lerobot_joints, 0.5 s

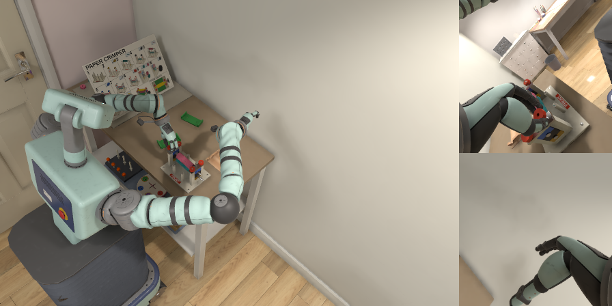R joints 107 81 -84 105 -140 50 -130, 648 -239 313, 47 7 -88, 87 13 48, 81, tips 13 -10 103, 18 89 104, 3 90 105. L joints 68 36 -41 108 110 -94 12, 444 -2 136, 0 -1 -100, 0 100 -1, 16, tips 13 -25 104, 20 -53 105, 5 -54 105. Torso joints 196. Base. Camera -184 -788 1363, 50 38 -78, 68 -73 9
{"right_j1.pos": 106.6, "right_j2.pos": 80.7, "right_j3.pos": -83.5, "right_j4.pos": 104.8, "right_j5.pos": -139.8, "right_j6.pos": 50.3, "right_j7.pos": -130.2, "right_grip.pos": 100, "right_thumb_x.pos": 12.6, "right_thumb_y.pos": -10.4, "right_thumb_z.pos": 103.3, "right_index_x.pos": 17.8, "right_index_y.pos": 89.0, "right_index_z.pos": 104.3, "right_middle_x.pos": 3.4, "right_middle_y.pos": 89.6, "right_middle_z.pos": 105.3, "left_j1.pos": 67.6, "left_j2.pos": 36.2, "left_j3.pos": -41.1, "left_j4.pos": 107.7, "left_j5.pos": 110.3, "left_j6.pos": -93.7, "left_j7.pos": 11.7, "left_grip.pos": 20, "left_thumb_x.pos": 13.3, "left_thumb_y.pos": -24.9, "left_thumb_z.pos": 104.1, "left_index_x.pos": 19.5, "left_index_y.pos": -52.7, "left_index_z.pos": 104.8, "left_middle_x.pos": 5.2, "left_middle_y.pos": -53.8, "left_middle_z.pos": 104.9, "t1.pos": 196.5, "forward.pos": 0.0, "left.pos": 0.0, "turn_left.pos": 0.0}

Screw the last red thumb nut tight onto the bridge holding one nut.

{"right_j1.pos": 106.6, "right_j2.pos": 80.6, "right_j3.pos": -83.5, "right_j4.pos": 104.7, "right_j5.pos": -139.8, "right_j6.pos": 50.3, "right_j7.pos": -130.2, "right_grip.pos": 100, "right_thumb_x.pos": 12.6, "right_thumb_y.pos": -10.3, "right_thumb_z.pos": 103.3, "right_index_x.pos": 17.8, "right_index_y.pos": 89.0, "right_index_z.pos": 104.3, "right_middle_x.pos": 3.4, "right_middle_y.pos": 89.6, "right_middle_z.pos": 105.3, "left_j1.pos": 66.3, "left_j2.pos": 35.8, "left_j3.pos": -41.4, "left_j4.pos": 107.3, "left_j5.pos": 109.0, "left_j6.pos": -93.1, "left_j7.pos": 10.6, "left_grip.pos": 1, "left_thumb_x.pos": 14.1, "left_thumb_y.pos": -34.6, "left_thumb_z.pos": 101.6, "left_index_x.pos": 18.9, "left_index_y.pos": -48.1, "left_index_z.pos": 103.8, "left_middle_x.pos": 5.0, "left_middle_y.pos": -48.0, "left_middle_z.pos": 102.9, "t1.pos": 196.5, "forward.pos": -0.1, "left.pos": -0.1, "turn_left.pos": 0.0}
